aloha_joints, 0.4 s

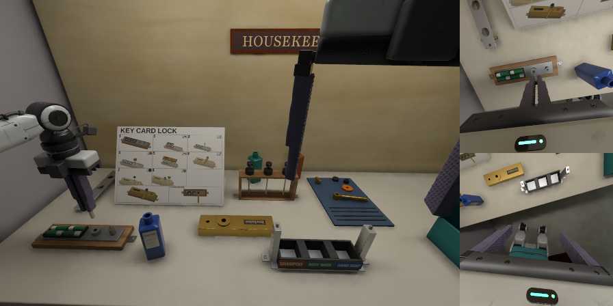R joints 144 9 -105 77 -37 98 -116, 374 -11 393, 0 0 -100, 0 -100 0, 128. L joints 115 90 -105 88 90 -99 19, 363 584 136, 0 0 -100, 37 -93 0, 7. Torso joints 360. Base. Camera 153 40 519, 80 38 -45, 43 -90 0
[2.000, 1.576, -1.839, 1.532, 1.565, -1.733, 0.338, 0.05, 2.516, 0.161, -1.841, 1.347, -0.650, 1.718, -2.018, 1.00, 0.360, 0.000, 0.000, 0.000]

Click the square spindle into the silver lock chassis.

[1.918, 1.601, -1.882, 1.524, 1.560, -1.605, 0.343, 0.00, 2.516, 0.161, -1.841, 1.347, -0.650, 1.718, -2.018, 1.00, 0.360, 0.000, 0.000, 0.000]
